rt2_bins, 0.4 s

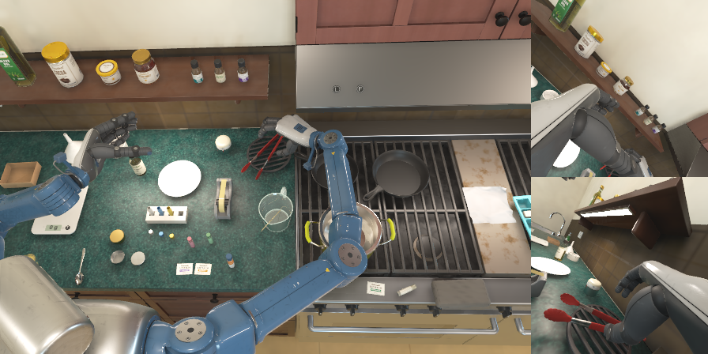R 884 -400 102, 24 53 -81, 55 62 56, 76, tips 21 17 177, 33 114 178, 9 115 178, -14 57 94, -30 55 84. L 653 -32 456, 47 -87 -17, -86 -49 13, 136, tips 21 15 175, 30 -148 177, 6 -149 178, -18 -150 173, -40 -147 146. Camera -91 -479 1393, 53 6 -84, 3 -100 -6

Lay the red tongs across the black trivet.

0 102 123 172 128 128 118 65 128 117 128 128 139 128 128 139 128 128 128 128 128 128 128 128 128 128 128 128 128 0 128 128 128 128 128 128 128 128 128 128 128 128 128 128 128
